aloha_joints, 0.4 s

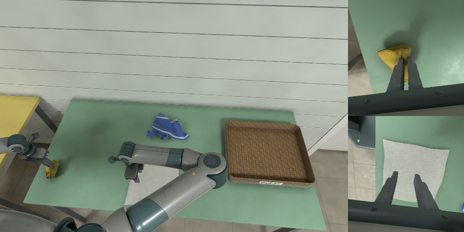R joints 87 55 -104 138 77 -80 -6, 410 -248 181, -1 0 -100, 100 -1 -1, 40. L joints 65 61 -94 120 71 -65 64, 460 283 68, 0 -18 -98, 5 -98 18, 8. Torso joints 811. Base. Camera 44 -484 1228, 58 8 -81, 10 -99 -2
[1.142, 1.068, -1.639, 2.095, 1.246, -1.141, 1.114, 0.07, 1.520, 0.967, -1.814, 2.400, 1.342, -1.400, -0.106, 0.31, 0.811, 0.000, 0.000, 0.000]

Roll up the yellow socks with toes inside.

[0.905, 1.225, -1.511, 1.853, 1.953, -0.724, 0.264, 0.05, 1.520, 0.966, -1.815, 2.398, 1.342, -1.400, -0.107, 0.31, 0.811, 0.000, 0.000, 0.000]
